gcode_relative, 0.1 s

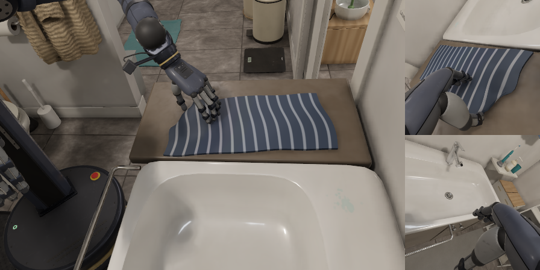R 552 101 1092, 0 0 -100, 100 0 0, 96, tips 15 -12 123, 21 106 124, 4 106 125, -13 107 122, -28 104 102. L 446 490 858, 0 0 -100, -97 -24 0, 75, tips 14 -18 125, 21 -106 124, 4 -111 125, -13 -111 120, -29 -105 102. Camera 980 195 1434, -58 34 -74, 61 78 -12

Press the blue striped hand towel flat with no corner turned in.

T2 G91 G1 X0.0 Y0.0 Z0.0 A0.0 B0.0 C0.0 S79.5
